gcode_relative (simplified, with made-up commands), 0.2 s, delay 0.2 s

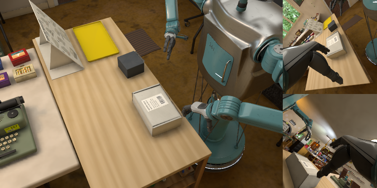R 298 -183 951, 57 66 -50, 32 38 87, 96, tips 15 -12 123, 22 105 125, 4 106 125. L 396 243 967, 0 0 -100, -33 94 0, 96, tips 15 12 123, 21 -106 124, 4 -106 125. Base. Camera 877 734 1899, -28 -59 -76, -90 43 -1

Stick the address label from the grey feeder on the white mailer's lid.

M2
